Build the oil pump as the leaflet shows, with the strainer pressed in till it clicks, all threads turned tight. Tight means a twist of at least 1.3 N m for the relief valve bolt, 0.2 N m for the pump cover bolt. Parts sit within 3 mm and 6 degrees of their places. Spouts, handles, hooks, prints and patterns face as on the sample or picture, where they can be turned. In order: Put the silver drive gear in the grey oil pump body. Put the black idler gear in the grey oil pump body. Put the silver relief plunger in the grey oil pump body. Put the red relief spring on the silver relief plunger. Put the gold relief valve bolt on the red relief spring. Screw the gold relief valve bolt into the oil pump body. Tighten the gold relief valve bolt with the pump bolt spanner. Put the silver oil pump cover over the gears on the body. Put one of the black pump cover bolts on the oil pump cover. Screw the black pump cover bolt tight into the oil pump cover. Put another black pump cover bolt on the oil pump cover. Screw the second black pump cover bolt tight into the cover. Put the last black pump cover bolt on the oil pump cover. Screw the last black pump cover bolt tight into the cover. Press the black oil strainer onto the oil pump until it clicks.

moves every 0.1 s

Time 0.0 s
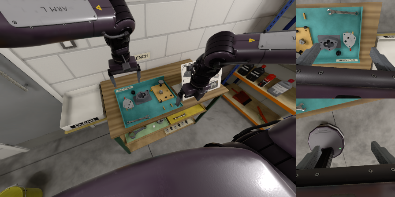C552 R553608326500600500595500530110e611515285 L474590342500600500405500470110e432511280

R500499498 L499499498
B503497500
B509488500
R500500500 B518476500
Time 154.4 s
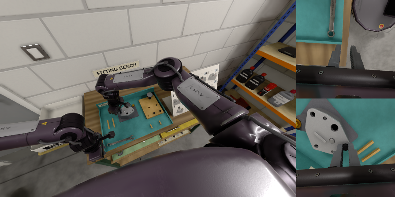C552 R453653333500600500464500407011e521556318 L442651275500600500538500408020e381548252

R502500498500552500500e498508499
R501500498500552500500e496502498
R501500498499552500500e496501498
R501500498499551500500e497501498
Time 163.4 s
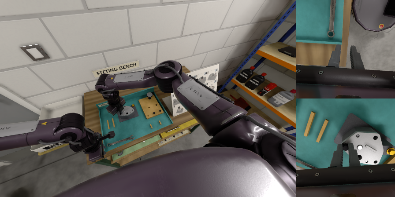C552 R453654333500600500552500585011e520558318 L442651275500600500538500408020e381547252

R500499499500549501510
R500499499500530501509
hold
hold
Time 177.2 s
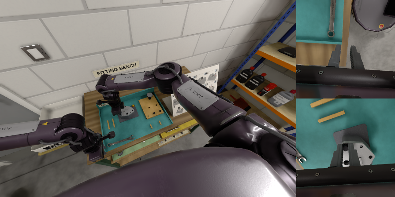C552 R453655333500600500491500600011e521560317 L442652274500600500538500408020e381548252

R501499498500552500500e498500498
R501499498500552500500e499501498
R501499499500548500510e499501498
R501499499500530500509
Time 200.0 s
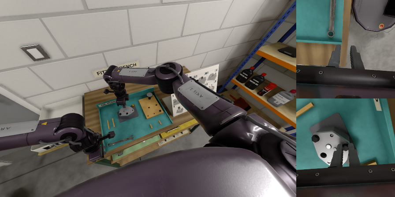C552 R458653349500600500498500600011e521560318 L442651275500600500538500408020e381548252

R501499499500552500500e496499498
R501499499500552500500e496501498
R501499499500552500500e496502498
R501499499500552500500e496502498
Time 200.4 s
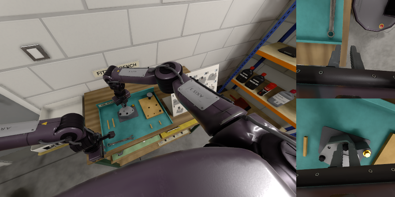C552 R458653349500600500577500564011e521559318 L442651275500600500538500408020e381548252

R501499499500549500510
R501499499500530500509e498503497
hold
hold
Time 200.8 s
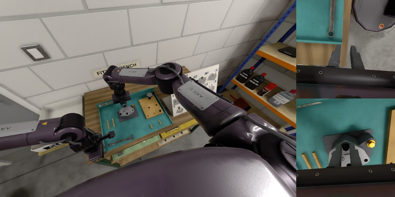C552 R458653349500600500595500532016e521560318 L442651275500600500538500408020e381548252

R501499499499500500500
R502499499
hold
hold
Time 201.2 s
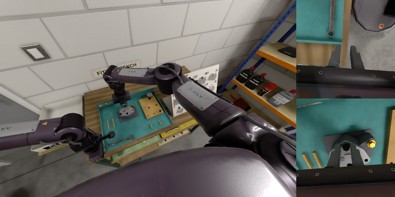C552 R458653349500600499595500532020e521560318 L442651275500600500538500408020e381548253

hold
hold
R502499499501478501500
R502499499501455501500
R502499499500448500500
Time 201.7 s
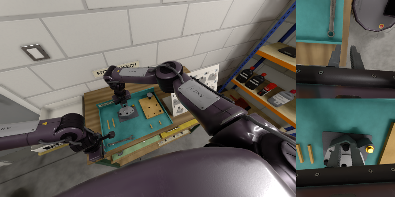C552 R459653349500600500579500562020e522559318 L442651275500600500538500408020e381548252

R501499498500448500500e491487498
R501499499500448500500
R502499499500448500500
R502499499500448500500
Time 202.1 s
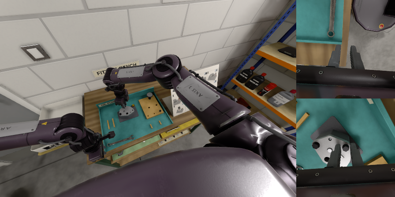C552 R458653349500600500510500599020e520553318 L442651275500600500538500408020e381548253

R502499499500448500500
R501499499500448501500e497499499
R501499499500448501500e499506501
R502499499500449500500
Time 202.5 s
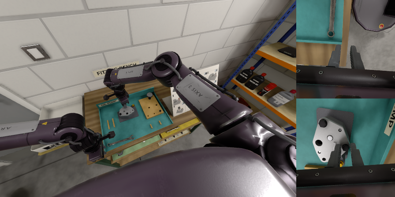C552 R458653349500600499435500576020e519551317 L442651275500600500538500408020e381548253

R502499499500449500500e496502498
R501499499500448501500e499504499
R502500499500448501500e499503500
R502499499501448500500e497501499
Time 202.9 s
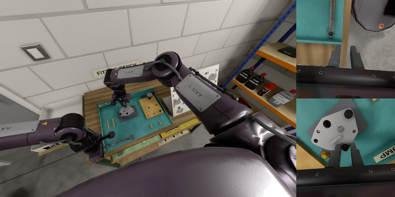C552 R458653349500600499401500517020e519551317 L442651275500600500538500408020e381548253

R501499499501448500500e496501498
R501499499500447500500e496503498
R501499499500448500500e497503499
R502499498500448501500e500502500
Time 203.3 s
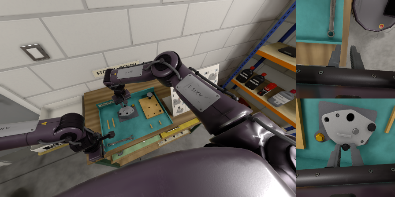C552 R458653349500600500420500440020e519550317 L442651275500600500538500408020e381548252

R502499499500448501500e499501500
R502499500500448500500e496502497
R502500498500448500500e497504499
R501498499500448500500e497502498
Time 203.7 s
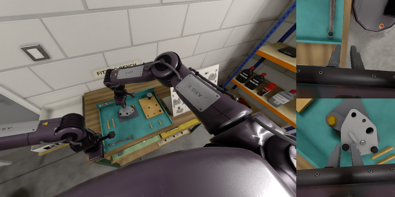C552 R458654349500600500497500400020e519551317 L442652274500600500538500408020e381548253

R502500499500448500500e497503498
R501500499500448500500e497504499
R501498499500452501500 Le500499500
R502498498500470500500
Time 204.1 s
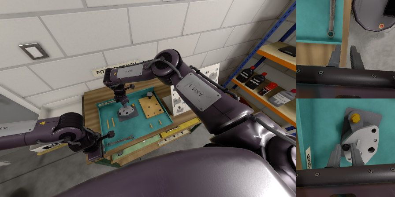C552 R458652349500600500562500422020e519548317 L442650275500600500538500408020e381546252

R502498500500490500500
hold
R501499499500500500480
hold
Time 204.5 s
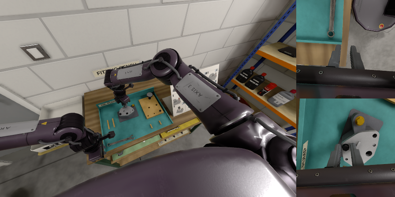C552 R458653349500600499575500434020e518548317 L442651275500600500538500408020e381547253

hold
hold
hold
hold
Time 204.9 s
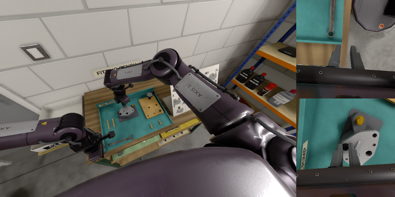C552 R458653349500600499575499434011e518548317 L442651275500600500538500408020e381547253

R502499499500504500500
R502499499500523500500
R502499499500542500500
R502499499500550500500
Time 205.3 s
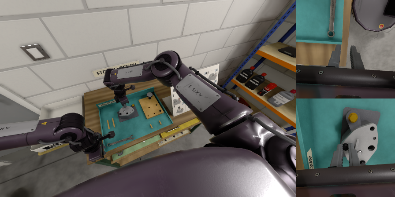C552 R458653349500600499549499413011e519551317 L442651275500600500538500408020e381547253

R502499499500552500500
R502499499500552500500
R502499499500552500500
R502499499500552500500
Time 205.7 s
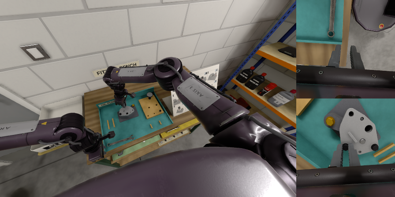C552 R458653349500600499471499404011e521556318 L442651274500600500538500408020e381547252

R502499498500552500500
R502499498500552499500e496504496
R502499498500552499500
R502500498500552500500e497502498
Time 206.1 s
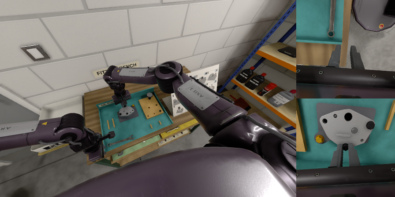C552 R458653349500600500411500455011e522560318 L442651274500600500538500408020e381548252

R502500498500552500500e495500499
R502500498500552499500e493501497
R501500498500552500500e495502498
R501499498500552500500
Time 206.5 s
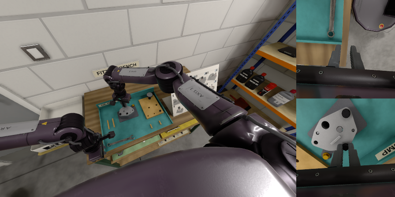C552 R458653349500600500406500533011e522559318 L442651275500600500538500408020e381547253

R501499498500552500500e496503498
R501499498499552500500e496499497
R501499498499552500500e493499498
R501499498500552500500e496500498
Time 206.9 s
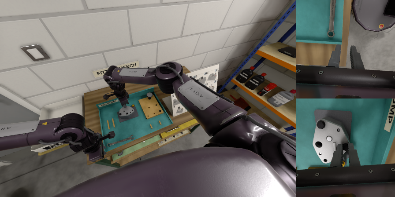C552 R458654349500600500450500587011e521560318 L442652274500600500538500408020e381548253

R501499498500552500500
R500500499499552500500e495503496
R500500499499552500500e493499497
R500500499500552500500e496500497
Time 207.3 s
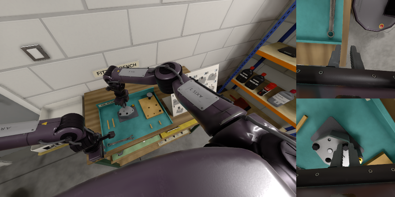C552 R458653349500600500537500593011e521559318 L442651275500600500538500408020e381547253

R500500499500552500500e498502497
R501499499500552500500e498502498
R501499499500548500510
R501499499500530500509e497503498
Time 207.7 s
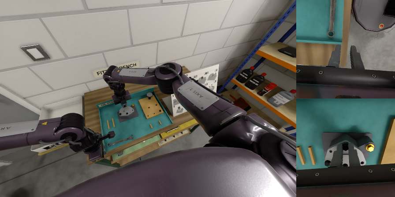C552 R458654349500600500592500540011e521561318 L442651275500600500538500408020e381548253

hold
R501499499500501500500
hold
hold
hold
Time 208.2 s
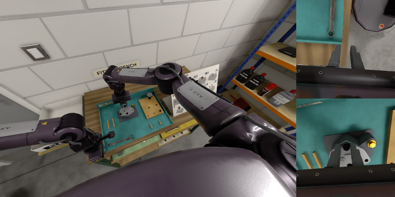C552 R458653349500600500595500532020e521560318 L442651275500600500538500408020e381547253

hold
hold
R502499499500478500500
R502499499500456501500
R501499499500449501500
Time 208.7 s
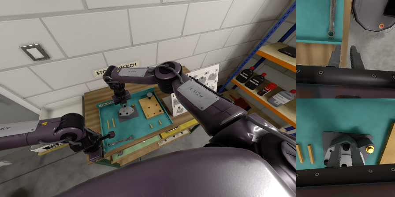C552 R458653349500600500585500553020e521559318 L442651275500600500538500408020e381547253

R502499499500448500500e493489497
R502499499500447500500
R502499499500448500500
R501499498500448500500
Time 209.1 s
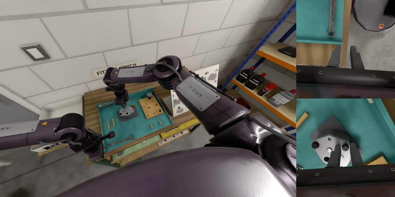C552 R458654349500600499510501599020e520554318 L442651275500600500538500408020e381547253

R501499499500448501500
R502499499500448501500e498497498
R502499499501448500500e497502499
R502499499501449500500e497503500
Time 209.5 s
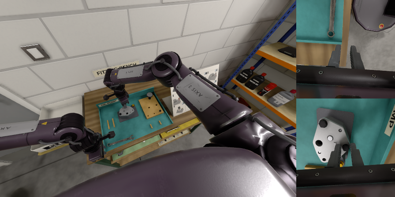C552 R458653349500600500435500576020e519551317 L442651275500600500538500408020e381547253

R502500499500448500500
R502500499500448500500e497502498
R501498499500448501500e499503500
R502499499500448501500e499502500
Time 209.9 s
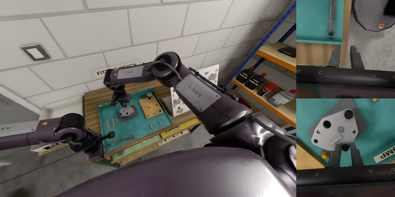C552 R459654349500600500400500506020e519551317 L442652275500600500538500408020e381548253

R502499499500448500500e496503499
R502500499500448500500e497504498
R501499499500448500500e496503499
R501498499500448501500e499502499
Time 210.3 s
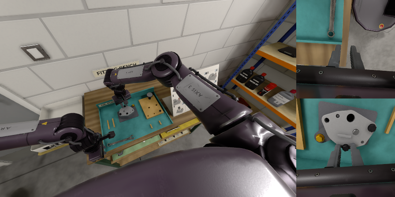C552 R458653349500600500426500433020e519551317 L442651275500600500538500408020e381547252

R501499499500448501500e498502499
R502500499500448500500e496502497
R502500499500448500500e495501498
R501499499500448501500e498501499
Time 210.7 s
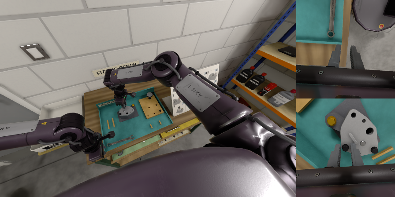C552 R458653349500600499497499400020e519550317 L442651275500600500538500408020e381547252

R501498499500448501500e498502500
R502499499500448500500e496504499
R502499499500452500500
R502499498500470500500
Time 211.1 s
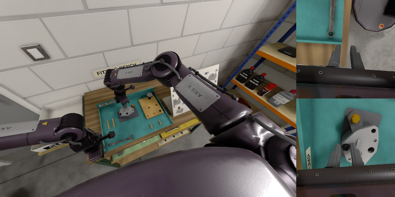C552 R458654349500600499562500422020e518550317 L442651275500600500538500408020e381548253

R502499499
hold
R502500499500500500480
hold
R501499499
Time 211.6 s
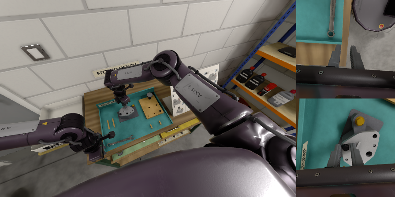C552 R459654349500600500575499434020e518549317 L442651275500600500538500408020e381548253

hold
hold
hold
hold
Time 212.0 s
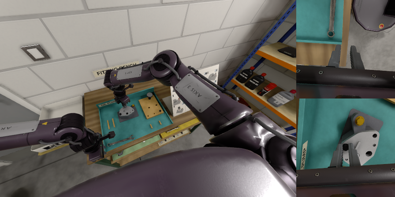C552 R458654349500600499575499434012e518549317 L442651275500600500538500408020e381548253

hold
R502499499500504501500
R501499499501522501500
R501499499501542500500
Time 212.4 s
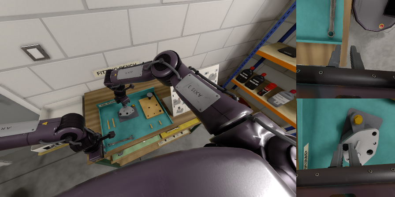C552 R459654349500600500564500423011e519550317 L442651275500600500538500408020e381548253

R501499499500551500500
R501499499500552500500
R502499499500552500500
R502499499500552500500
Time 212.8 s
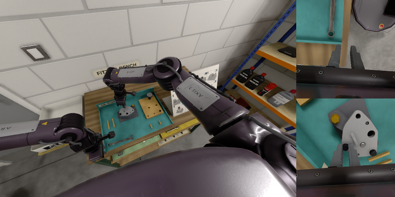C552 R458654349500600500490499400011e520556318 L442651274500600500538500408020e381548253

R502499499500552500500
R502499499500552500500
R502499498500552500500e497504499
R502499498500552500500
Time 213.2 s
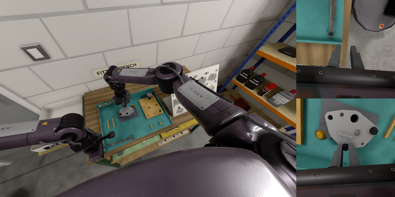C552 R458654349499600500421499438011e522560318 L442651274500600500538500408020e381548252

R501499498500552499500e493502496
R501499498500552500500e494499498
R501499498500551500500e495500498
R501499498500552500500e496502498
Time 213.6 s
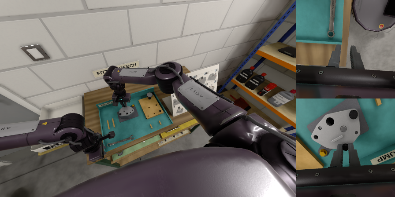C552 R458654349500600500401500513011e521560318 L442651274500600500538500408020e381548252

R501499498500552500500e496501498
R501499498499552500500
R501499498500552500500e496502498
R501499498500552500500e495498498
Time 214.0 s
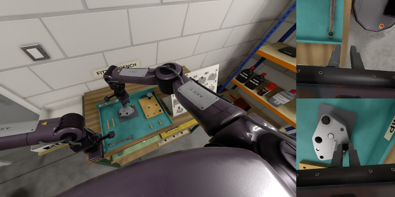C552 R458654349500600500434500575011e521560318 L442651274500600500538500408020e381547252

R501499498499552500500e496499497
R501499499500552500500
R501499499500552500500e496503498
R501499499500553500500e497499497
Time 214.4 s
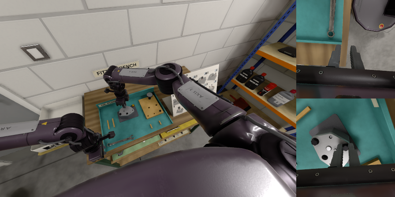C552 R458654349500600500517500598011e521560318 L442651275500600500538500408020e381547252

R501499499500552500500e495500498
R501499499500552500500e498501497
R501499499500552500500e498502497
R501499499500548500510
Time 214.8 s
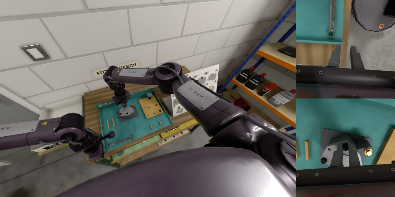C552 R458654349500600500583500556011e521560318 L442651275500600500538500408020e381548253

R501499499500530500509e498503497
hold
hold
R502499499500500500500
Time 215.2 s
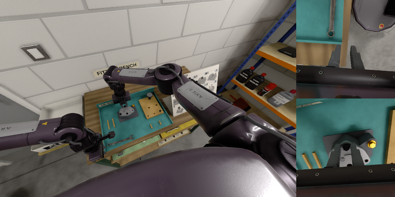C552 R458654349500600500595500532020e521561318 L442652275500600500538500408020e381548253

hold
hold
hold
hold
R502500499500478500500
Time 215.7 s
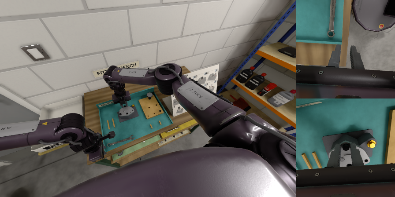C552 R458654349500600500595500532020e521561318 L442652275500600500538500408020e381548253

R502500499500455501500
R501498499500448501500
R502499499500448500500e492489498
R501499498500449500500
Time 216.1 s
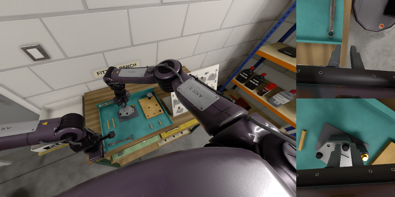C552 R458654349500600500557500582020e520557318 L442652275500600500538500408020e381548253

R501499498500448500500
R502499499500448500500
R502499499500448501500
R502499499500448501500e497496499
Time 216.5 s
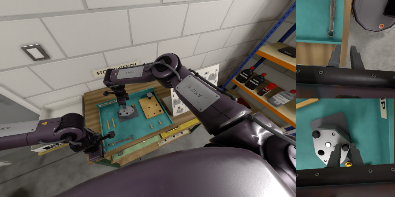C552 R458654349500600499470501595020e519551317 L442651275500600500538500408020e381547253

R502499499501448500500e497500498
R501499499501448500500e497503498
R501499499500448500500e496503498
R502499499500448500500e498504499
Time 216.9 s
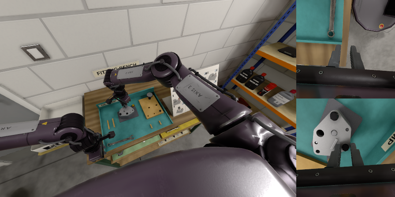C552 R458654349500600500411500545020e519551317 L442651275500600500538500408020e381548253

R502499499500448501500
R502499499500449500500e496501499
R501499499500448500500e496504497
R501500498500448500500e497504499
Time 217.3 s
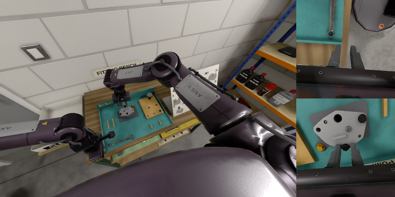C552 R458654349500600500406500467020e519551317 L442651275500600500538500408020e381547253

R501499499500448501500e499504500
R502498499500448501500
R502499499500448500500e496501498
R502500499500448500500e496504498
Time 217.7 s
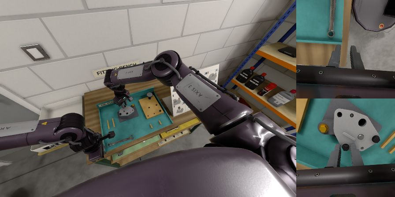C552 R458653349500600500459500409020e519550317 L442651275500600500538500408020e381547252

R501499499500448500500e496502498
R502499499500448500500e497503499
R502500498500448500500e498506499
R502498500500448501500e498501500
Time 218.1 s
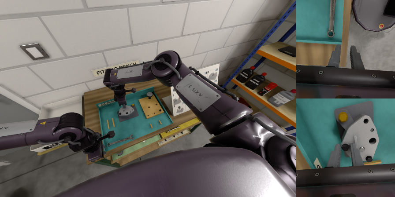C552 R458653349500600500537500407020e519551317 L442651275500600500538500408020e381547252

R502499499500451501500
R502500499500470500500e495499498
R501499499500490500500
hold
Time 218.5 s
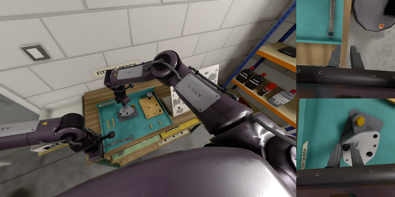C552 R458654349500600500575500434020e518550317 L442651275500600500538500408020e381547253

R502499499500500500480
hold
hold
hold
